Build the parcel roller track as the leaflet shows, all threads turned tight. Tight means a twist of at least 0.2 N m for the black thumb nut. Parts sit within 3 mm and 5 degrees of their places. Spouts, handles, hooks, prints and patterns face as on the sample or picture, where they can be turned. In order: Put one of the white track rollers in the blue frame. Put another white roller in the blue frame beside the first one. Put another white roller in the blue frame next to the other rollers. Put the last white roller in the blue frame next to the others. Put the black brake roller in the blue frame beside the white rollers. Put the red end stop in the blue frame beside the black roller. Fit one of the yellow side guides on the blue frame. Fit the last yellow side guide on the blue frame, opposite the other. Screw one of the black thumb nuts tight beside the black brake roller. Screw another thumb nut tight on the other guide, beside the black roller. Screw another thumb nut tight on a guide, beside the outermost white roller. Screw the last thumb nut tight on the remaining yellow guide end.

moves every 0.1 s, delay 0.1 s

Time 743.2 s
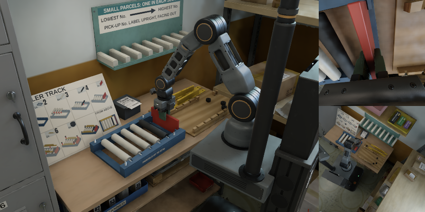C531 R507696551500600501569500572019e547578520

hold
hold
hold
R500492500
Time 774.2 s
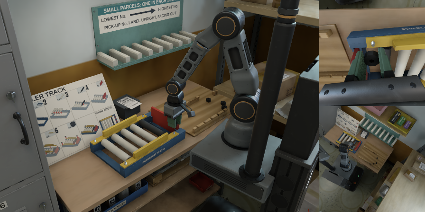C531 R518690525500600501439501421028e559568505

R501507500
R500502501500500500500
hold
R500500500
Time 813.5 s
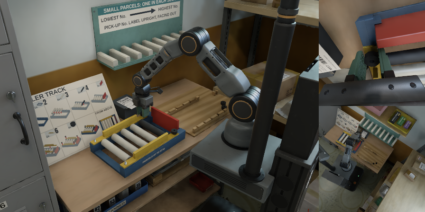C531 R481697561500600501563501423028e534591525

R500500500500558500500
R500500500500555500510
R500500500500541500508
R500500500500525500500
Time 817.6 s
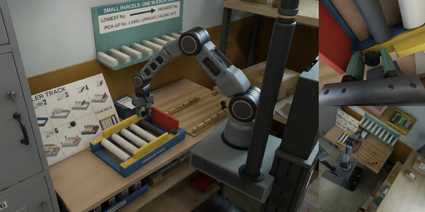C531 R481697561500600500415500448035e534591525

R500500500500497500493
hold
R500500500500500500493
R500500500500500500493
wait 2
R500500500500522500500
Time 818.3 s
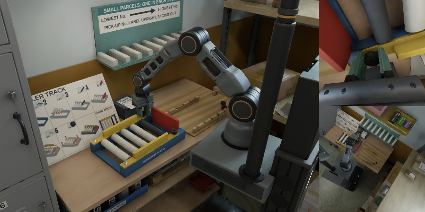C531 R481697561500600500418500443028e534591525

R500500500500544500500
R500500500500554500500
R500500500500555500500
R500500500500556500500
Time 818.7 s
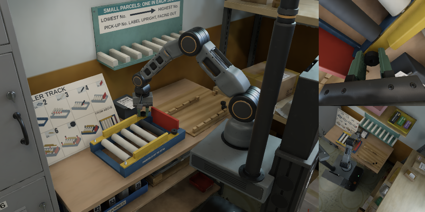C531 R481697561500600500400500499028e534591525

R501500500500555500500
R501500500500555500500
R501500500500555500500
R501500500500555500500
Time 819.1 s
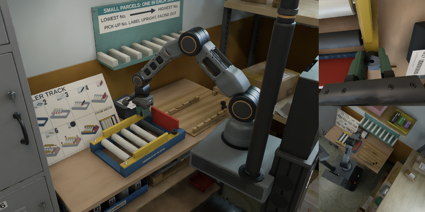C531 R481697561500600500429500571028e534591525

R501500500500555500500
R501500500500556500500
R501500500500556500500
R501500500500555500500
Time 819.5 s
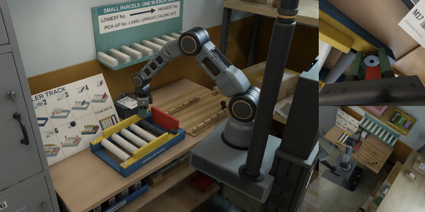C531 R481697561500600500501500600028e534591525

R501500500500555500500
R501500500500555500500
R501500500500555500500
R501500500500555500500
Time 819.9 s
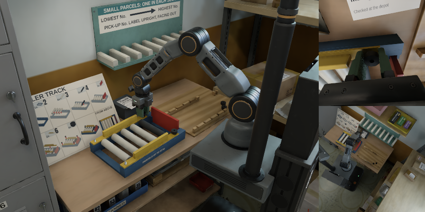C531 R481698561500600500572500569028e534591525

R501500500500555500500
R501500499500555500500
R501500499500555500500
R501500499500556500500
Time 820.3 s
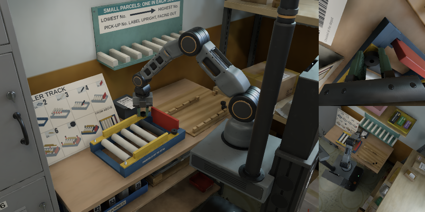C531 R481698561500600501600500497028e534591525

R500500499500556500500
R500500500500555500500
R500500500500555500500
R500500500500555500500
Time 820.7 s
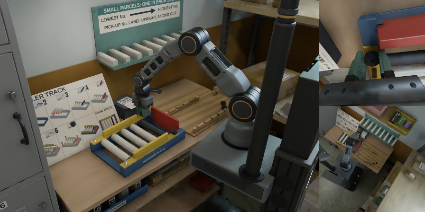C531 R481698561500600501568501427028e534591525

R500500500500555500500
R500500500500555500500
R500500500500553500510
R500500500500540500508
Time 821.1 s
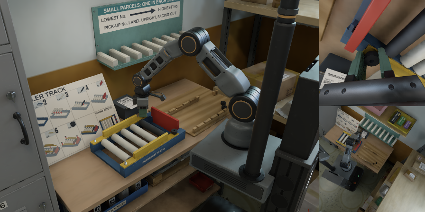C531 R481698561500600501496501400028e534591525

R500500500500525500500
R500500500500512500500
hold
hold
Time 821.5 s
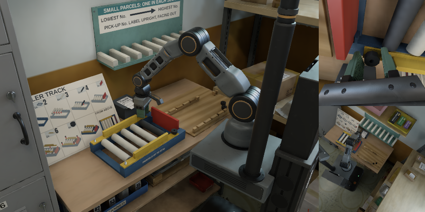C531 R481698561500600501464500407036e534591525

hold
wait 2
R500500500500478500500
R500500500500456500500
R500500500500446500500
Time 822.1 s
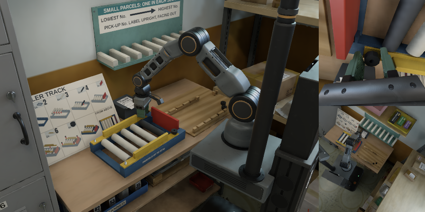C531 R481698561500600501474501403036e534591525

R500499500500445500500
R500499500500444500500
R500500500500444500500
R500500500500445500500
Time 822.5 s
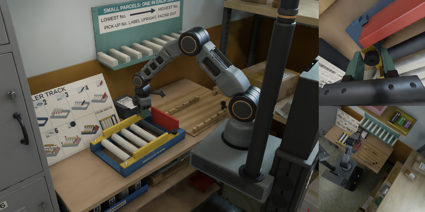C531 R481697561500600501551501414036e534591525

R500500500500445500500
R500500500500445500500
R500500500500445500500
R500500500500445500500
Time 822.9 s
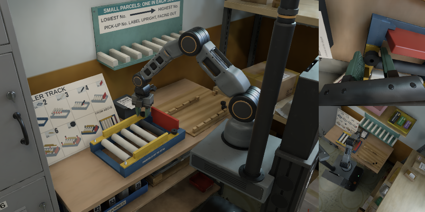C531 R481698561500600501597500476036e534591525

R500500500500445500500
R500500500500445500500
R500500500500444500500
R500500501500444500500
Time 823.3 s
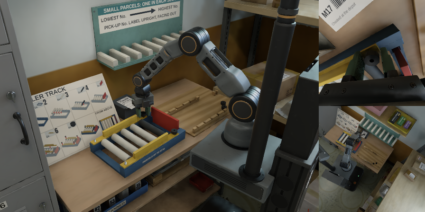C531 R481698561500600501585500552036e534591525

R500499501500445500500
R500499500500445500500
R500500500500445500500
R500500500501445500500
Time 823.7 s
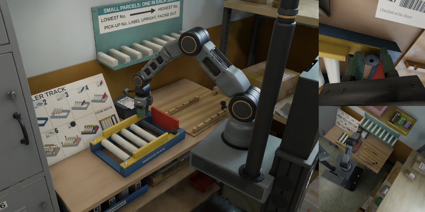C531 R481697561499600500522500598036e534591526

R500500500501445500500
R500500499500444500500
R500500500500444499500
R500500500500445500500
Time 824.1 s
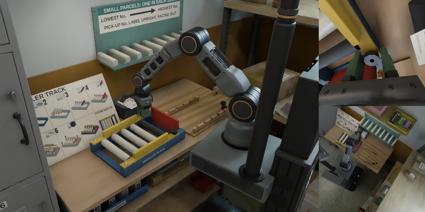C531 R481697561499600501446499584036e534591525

R500500500500445500500
R501500500500445500500
R500500500500445500500
R500500500500445500500
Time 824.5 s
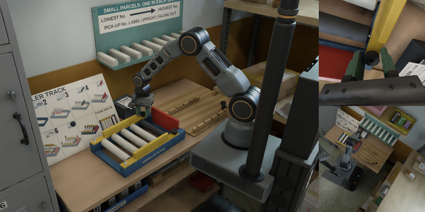C531 R481697561500600500402500520036e534591525

R500500500500447500493
R500500500500460500500
R500500500500475500500
R500500500500488500500
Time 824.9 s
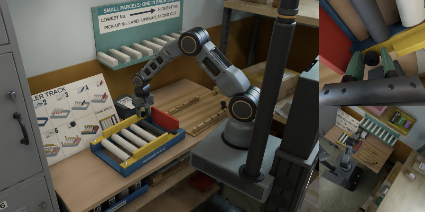C531 R481697561500600500413500451036e534591525

R500500500500496500493
R500499500500500500493
hold
R500499500500500500493
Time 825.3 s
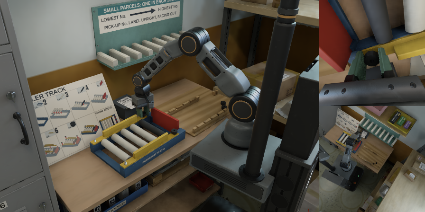C531 R481698561500600500419500442028e534591525

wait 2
R500500500500522500500
R500500500500544500500
R500500500500555500500
R500500500500555500500
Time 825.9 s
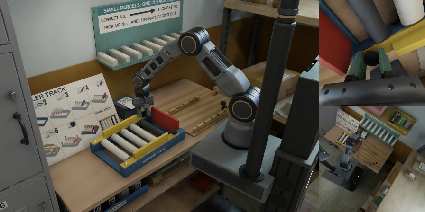C531 R481698561500600500405500469028e534591525

R500500500500556500500
R501500500500556500500
R501500500500555500500
R501500500500555500500
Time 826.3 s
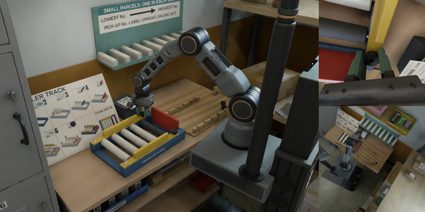C531 R481698561500600500411500546028e534591525

R501500500500555500500
R501500500500556500500
R501500500500556500500
R501500500500555500500
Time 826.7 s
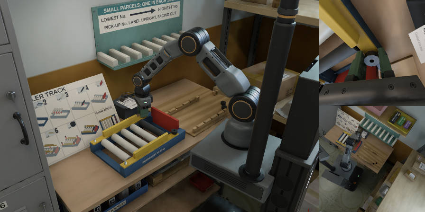C531 R481698561500600500471500596028e534591525

R501500500500555500500
R501500500500555500500
R501500500500555500500
R501500500500555500500
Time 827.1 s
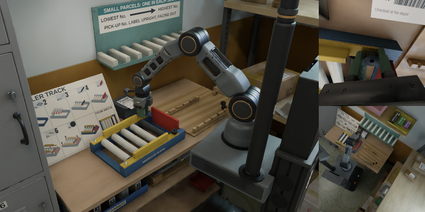C531 R481698561500600500548500588028e534591526

R501500500500556500500
R501500500500556500500
R501500500500555500500
R501500500500555500500
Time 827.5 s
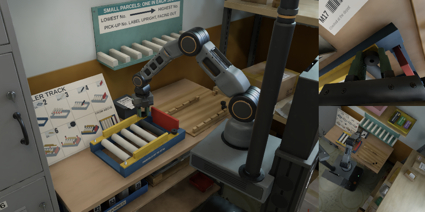C531 R481698561500600501596500527028e534591526

R501500500500555500500
R500500500500556500500
R500500500500556500500
R500500500500555500500
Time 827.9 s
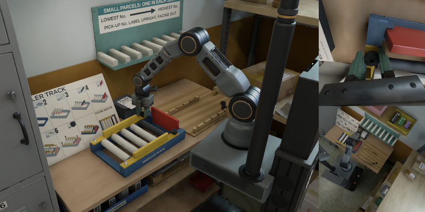C531 R481698561500600501587500450028e534591526

R500500500500555500500
R500500500500555500500
R500500500500555500500
R500500500500553500510
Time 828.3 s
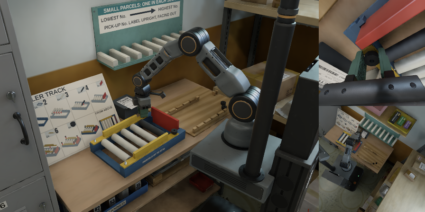C531 R481698561500600501525501403028e534591526

R500500500500540500508
R500499500500525500500
R500499500500512500500
hold
